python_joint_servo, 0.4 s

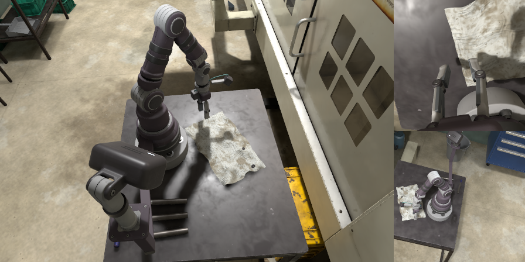R joints -38 25 -2 137 -1 18 11, 146 108 52, 0 0 -100, 44 -90 0, 30. Camera 128 -486 732, -1 60 -80, 100 -6 -6
arm.servo_j([-0.669, 0.443, -0.037, 2.388, -0.015, 0.313, 0.189])
arm.gripper.move(0.030)

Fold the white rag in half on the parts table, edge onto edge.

arm.servo_j([-0.663, 0.599, -0.033, 2.366, -0.018, 0.179, 0.189])
